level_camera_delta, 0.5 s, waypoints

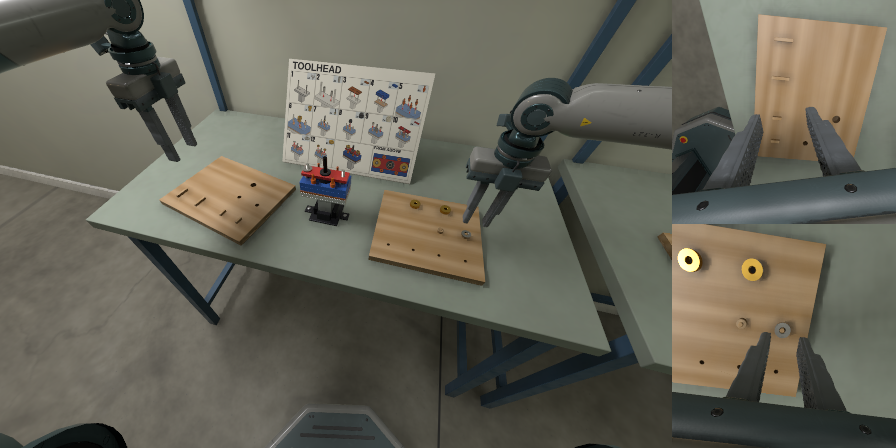R 323 461 414, 0 100 -1, 96 0 -27, 32. L -352 353 534, 0 100 0, 27 0 96, 52. Base. Head 2 49. Camera 1400, 0 76 65, 100 0 0

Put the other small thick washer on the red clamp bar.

R501515500500500500500 L500500500 B500500500
